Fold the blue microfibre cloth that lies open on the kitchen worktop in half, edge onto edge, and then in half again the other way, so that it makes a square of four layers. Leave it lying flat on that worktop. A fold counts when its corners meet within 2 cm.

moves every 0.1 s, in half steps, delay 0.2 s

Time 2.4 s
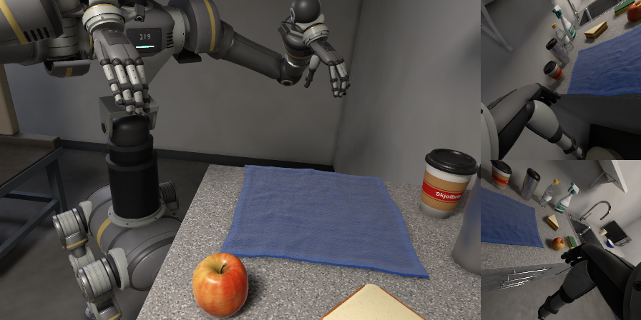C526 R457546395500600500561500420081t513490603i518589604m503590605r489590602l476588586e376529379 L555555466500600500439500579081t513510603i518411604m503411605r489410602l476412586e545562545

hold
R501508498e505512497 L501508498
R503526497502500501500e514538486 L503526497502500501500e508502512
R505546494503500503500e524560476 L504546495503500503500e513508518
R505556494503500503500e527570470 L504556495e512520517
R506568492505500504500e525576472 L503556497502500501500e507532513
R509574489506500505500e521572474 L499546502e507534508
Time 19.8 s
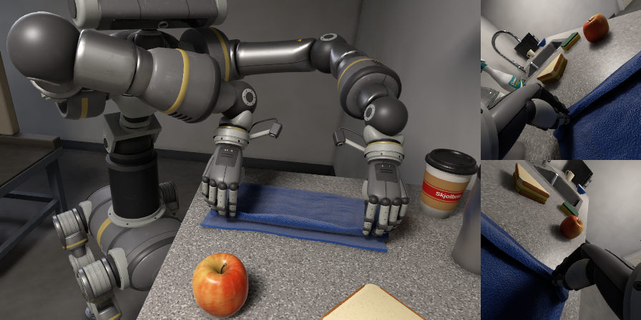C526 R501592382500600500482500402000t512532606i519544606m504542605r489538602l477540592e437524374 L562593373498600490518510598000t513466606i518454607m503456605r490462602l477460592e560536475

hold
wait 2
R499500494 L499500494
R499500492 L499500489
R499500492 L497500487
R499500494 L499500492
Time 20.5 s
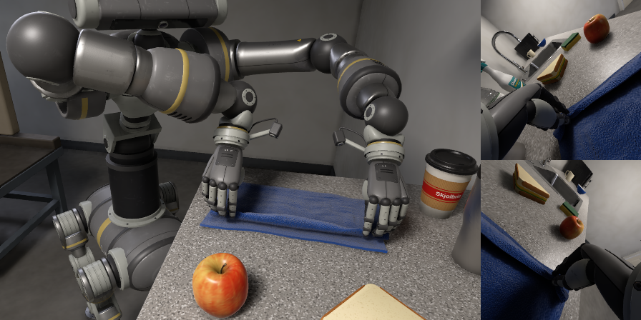C526 R501592382500600500482500402000t512532606i519544606m504542605r489538602l477540592e437524374 L561592372498600490518510598000t513466606i518454607m503456605r490462602l477460592e559536474

hold
R500500497
hold
hold
R500498500 L500500500497500500500t504464480i497521490
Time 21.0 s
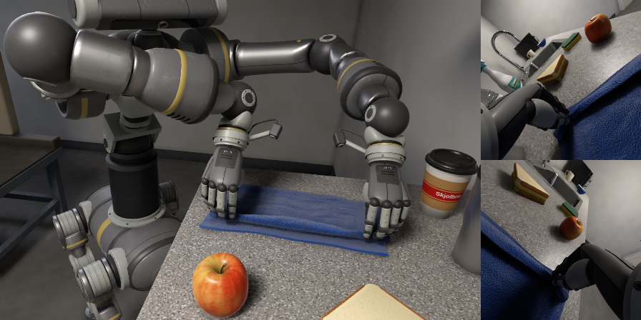C526 R501592380500600500482500402000t512532606i519544606m504542605r489538602l477540592e436524373 L561592370498600490518510598000t513466606i518454607m503456605r490462602l477460592e559536473

Rt504525488i498488495m500499498r499507502l498505501 L500498500t502476488i498512494m501502498r499493501l499495501
R498496499t501500498i499506500m500513501r499517502l497516502 L501496498496500502500t500500497i499495499m501489500r498479502l497485501
R498494496t501482499i499519500m500521500r500528501l499524500 L501492496494500501500t499519499i499484499m501482500r498473501l499476500
R499480492t501478499i499519499m500519500r501517499l501518499 L499482494494500501500t500523499i500485499r501484499l501482499
R499464489i500516499r501507498e488476506 L498464490i500485499m500488500r502494498
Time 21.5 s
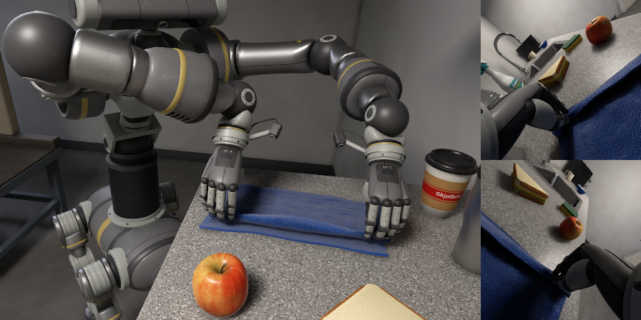C526 R501592380500600500482500402004t512533604i518547606m503550606r488550604l474551594e436524373 L561592370497599488518513598004t513466604i517450606m503449605r488448604l475450593e559536473

R497450485500494500500t500492500i500507499r501504499l502506499 L497448485497494500500t500508500i500493500m500494500r502496498l502494499e495488491
R493442484500486500500t500499500 L498438483500488500500i500497500e497500495
R479444488500476500500r500503500 L506436502503478503500e501486508
R465448495500470500500 L516434528505470504500t500499500i500501500r500499500e503456531
R448450504500470500500 L516432559504470501500e508444557
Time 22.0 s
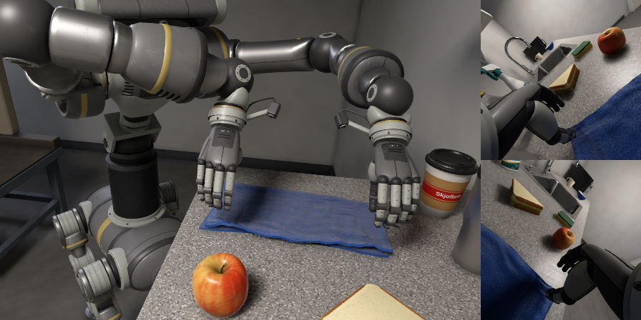C526 R499580377500600500489500401041t513513604i518566605m503566605r490566602l477567592e431518374 L561579367498599486512514598041t513488604i518434605m504434605r490434602l477433592e558535473

R437454508500472500500 L513440580504474501500
R434458509500476500500 L511452591506478502500
R434462509500478500500 L510460596506480502500
R434464509500480500500e417516495 L508464599507482501500
R434464509500482500500e420522497 L507466600507482501500
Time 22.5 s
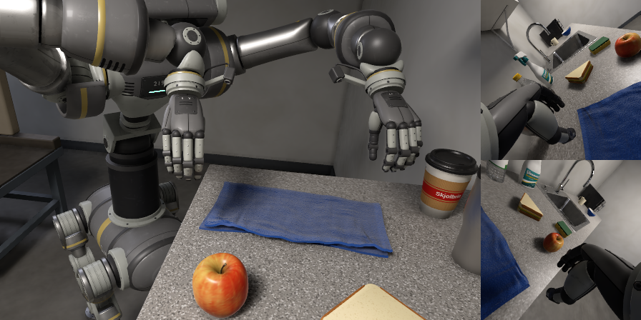C526 R484567378500600500515500401040t513513604i518566605m503566605r490566602l477568592e409512372 L565564386499599490486510599040t513487604i518435605m504434605r490434602l477432592e560523489

R435468507500482500500e422524501 L505470599507482501500
R437468508500482500500e426532502 L504474601507484501500
R437470508502482501500 L503478602507484501500
R437472508502482501500e427532511 L501478604506484499500
R438472510500480500500e430536513 L498482604504482501500
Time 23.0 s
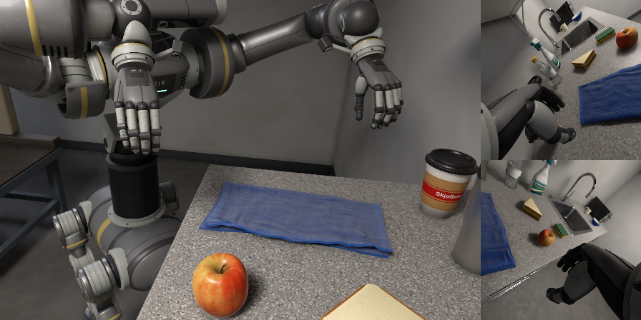C526 R466558380500600500533500405040t513513604i518566605m503566605r490566602l477568592e386518371 L566555414500600495470505595040t513487604i518435605m504434605r490434602l477432592e561520514

R440476508499480502500e432534517 L496488604504482501500
R443478508500480500500e435538520 L494494603504480501500
R445478507500478500500e438538522 L491498603503480500500
R454484506502478501500 L487508592504480501500
R465490505502480501500 L487516577504480501500
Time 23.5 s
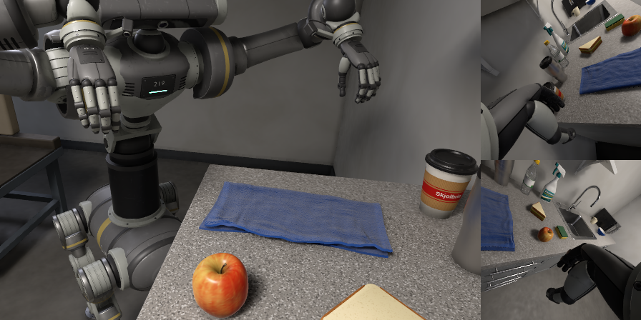C526 R450551382501600500550499413040t513513604i518566605m503566605r490566602l477568592e367528376 L565552443501600498453502588040t513487604i518435605m504434605r490434602l477432592e557530538

R480496502500486500500 L487522554503488503500
R489498501 L487520536502496501500
L491512518
hold
hold
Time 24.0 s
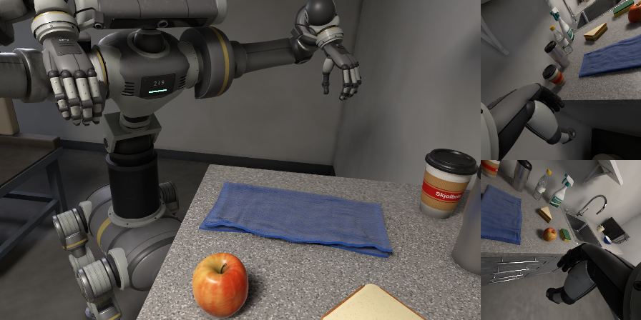C526 R443549383500600500561500420040t513513604i518566605m503566605r490566602l477568592e357534381 L562556459500600500444500583040t513487604i518435605m504434605r490434602l477432592e553544550

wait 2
L502502501500498500500
L502502501499498502500
L500502503497498503500
L501502506496496505500
L501504506497494507500
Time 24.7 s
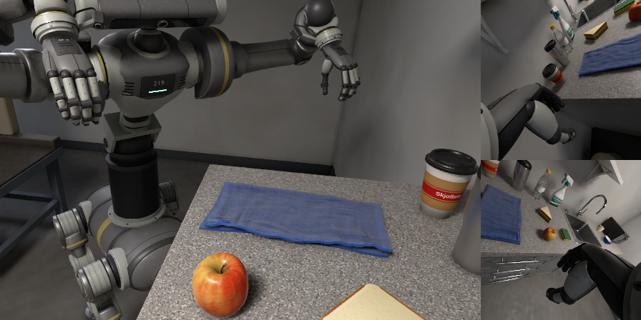C526 R443549383500600500560500420040t513513604i518566605m503566605r490566602l477568592e357534381 L562557459500600500443500582040t513487604i518435605m504434605r490434602l477432592e553545551

L501504506495494509500
L501506508493492512500
L501508508492492514500
L498508506490492515500e493534505
L497508503489492517500e496540502
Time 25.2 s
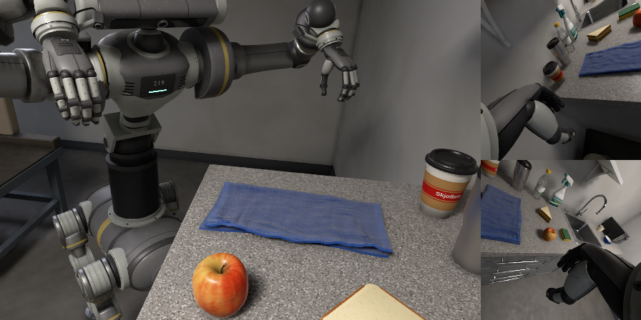C526 R443549383500600500560500420040t513513604i518566605m503566605r490566602l477568592e357534381 L561558461492600495439499579040t513487604i518435605m504434605r490434602l477432592e552549553

L496510499488492518500e496538502
L491510498489492520500e497540500
L487512494487492523500e499546492
L486510486486494524500e501552486
L482512481487498526500e503550480
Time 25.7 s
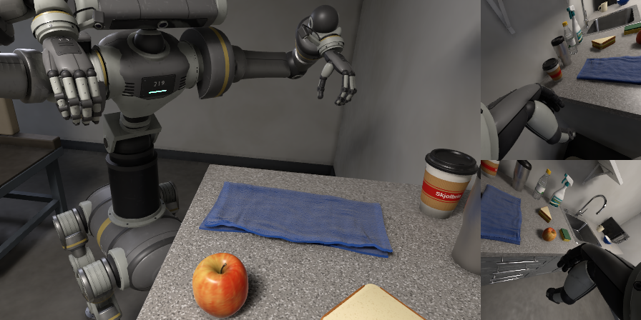C526 R442549384500600500560500420040t513513604i518566605m503566605r490566602l477568592e357534381 L560560461476596484433496574040t513487604i518435605m504434605r490434602l477432592e551559553

L478506477486500527500e504548475
L473506470485502529500e505552468
L469506462486504530500e508552455
L464504456489504530500e511548445
L459502449493506531500e515544437
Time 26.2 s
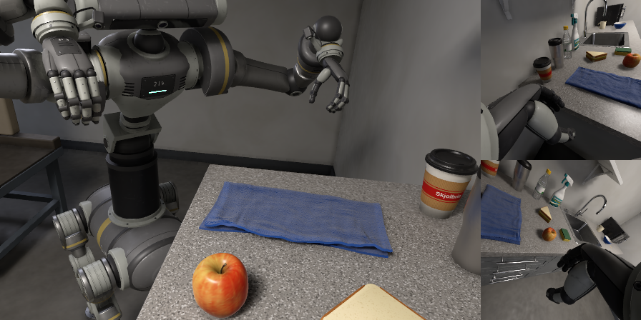C526 R443549383500600500560500420040t513513604i518566605m503566605r490566602l477568592e357534380 L553562455454584471434489574040t513487604i518435605m504434605r490434602l477432592e552573547

L455502441496506530500e516538426
L451504433501506531500e516532416
L444504429507508529500e517524409
L439504425511508524500e517514403
L432504425515508520500
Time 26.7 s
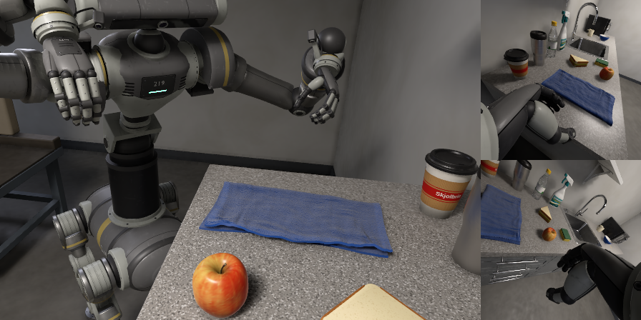C526 R443549383500600500560500420040t513513604i518566605m503566605r490566602l477568592e357534380 L541562440431565470443475578040t513487604i518435605m504434605r490434602l477432592e556584529

L426504425520508516500
L421502429522508510500e509480397
L415500434523508503500e505468398
L412502440524506496500e501458400
L413504445525504492500e497450402
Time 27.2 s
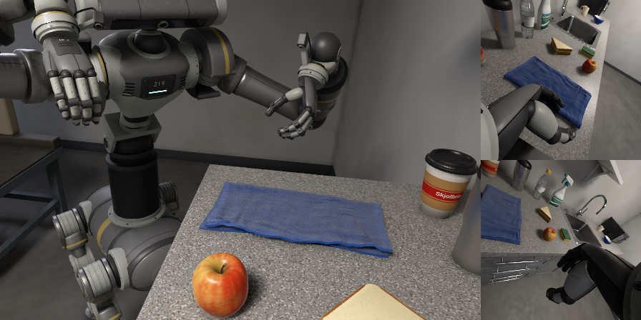C526 R443549383500600500560500420040t513513604i518566605m503566605r490566602l477568592e357534380 L521563420418555486455453576040t513487604i518435605m504434605r490434602l477432592e560584500

L417506454524502486500e493440407
L422510460525500479500e489432412
L428514468521498474500e483426419
L434516473519494469500e478424426
L446520477516492467500e473422432
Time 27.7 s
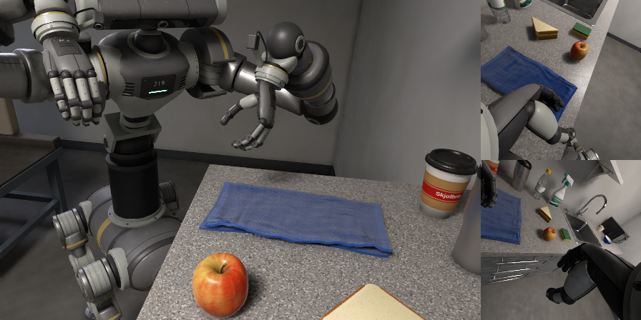C526 R443549383500600500560500420040t513513604i518566605m503566605r490566602l477568592e357534380 L498565407424565503452441565040t513487604i518435605m504434605r490434602l477432592e558569474

L458522479515490466500e470420442
L471522482512486463500e466420450
L481520485509484461500e463422457
L490518487504484460500e462426464
L500516487501484460500e463428470
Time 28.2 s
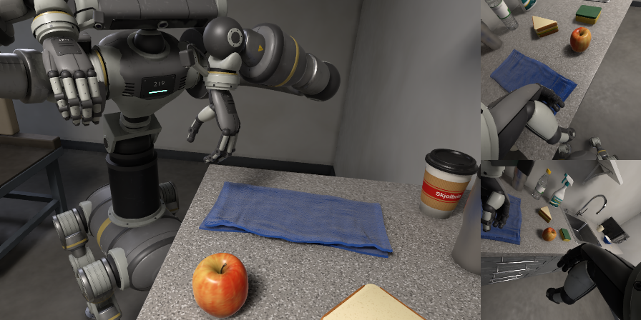C526 R443549383500600500560500420040t513513604i518566605m503566605r490566602l477568592e357534380 L486571400448585509429451551040t513487604i518435605m504434605r490434602l477432592e551547456

L509512489500484462500e463434476
L513508490498484465500e464440481
L518504491496484466500e463444486
L519502492494486469500e465450490
L522498492494488472500e468456492
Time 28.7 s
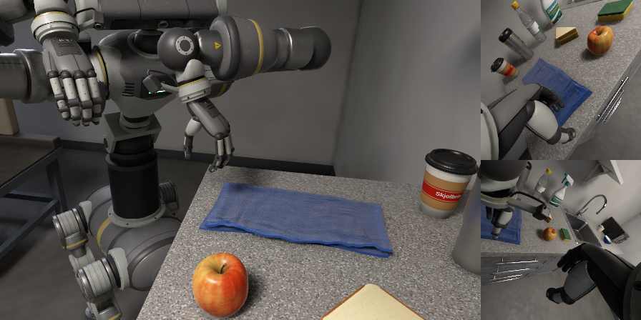C526 R443549383500600500560500420040t513513604i518566605m503566605r490566602l477568592e357534380 L487575397480598505409480537040t513487604i518435605m504434605r490434602l477432592e540528448

L522496492494488475500e472464493
L519496492495488478500e474468494
L517494495495492483500e478474498
L513494497496494486500e484478500
L510496498498496490500
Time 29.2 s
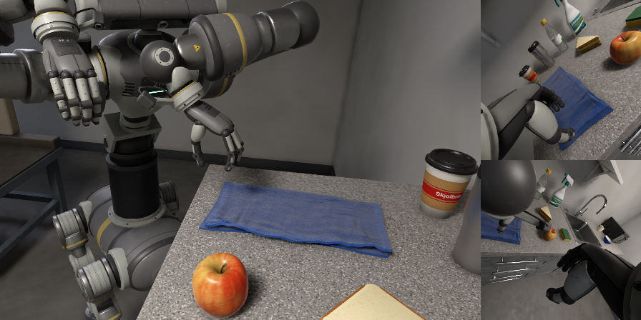C526 R443549383500600500560500420040t513513604i518566605m503566605r490566602l477568592e357534380 L494575395506600499404506526040t513487604i518435605m504434605r490434602l477432592e532517446

L506500499499498494500
L503500500
hold
hold
hold
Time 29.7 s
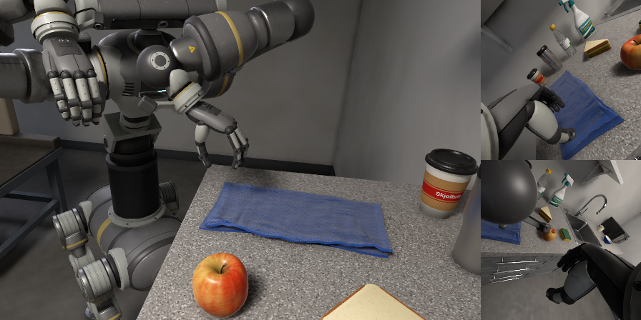C526 R443549383500600500560500420040t513513604i518566605m503566605r490566602l477568592e357534381 L496574394514599497404514522040t513487604i518435605m504434605r490434602l477432592e529514446

L498528499
L497554497
L498564496497500500500
L500564497e500530484
L499562502500500500500e495528483
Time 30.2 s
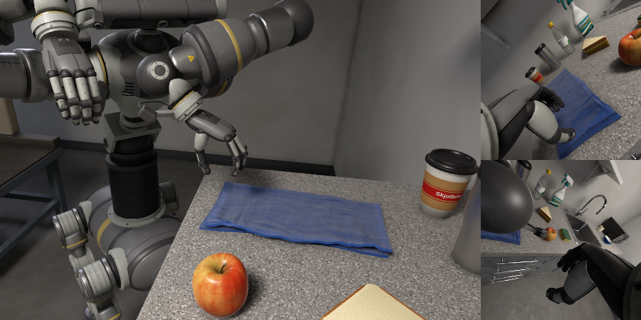C526 R443549383500600500560500420040t513513604i518566605m503566605r490566602l477568592e357534381 L496580394514599497404514522040t513487604i518435605m504434605r490434602l477432592e529517444

L499560502e495530483
L500544500
L501526498
L500510500
hold
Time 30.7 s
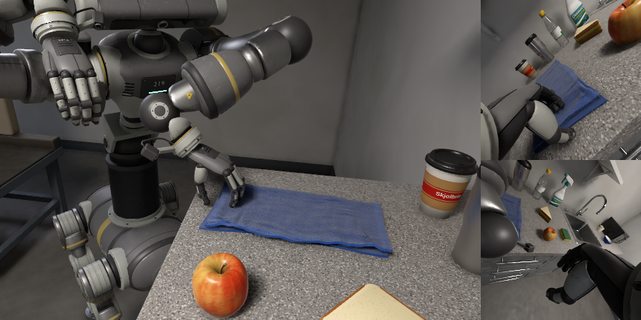C526 R443549383500600500560500420040t513513604i518566605m503566605r490566602l477568592e357534380 L496596394514599497404514522040t513487604i518435605m504434605r490434602l477432592e528525440

hold
Lt500501501
Lt500499501i500502500m500502500r500501500l500501500
L503508500t500496500i500505500m500505500r500505500l500504500
L506510499500500497500t500496500
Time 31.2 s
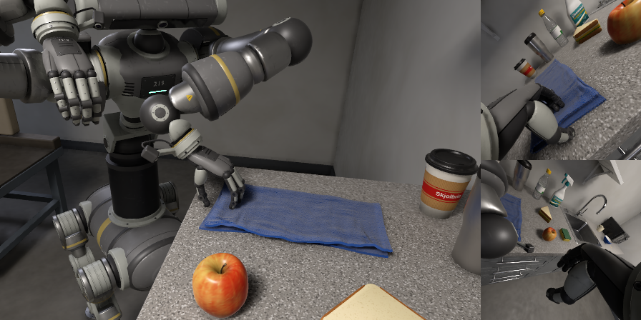C526 R443549383500600500560500420040t513513604i518566605m503566605r490566602l477568592e357534380 L496596394513599496403514522039t513486604i518435605m504434605r490434602l477432592e529526440

L508510499498500493500i500505500m500505500r500505500l499504500
L508510499500500490500i500505500m500505500r500505500l499504500
L508510499499500489500t500495500i500505500m500505500r500504500l500504500
L508510499498498486500t500495500i500505500m500505500r500504500l500505500
L508512499498498483500i500505500m500505500r500504500l500505500
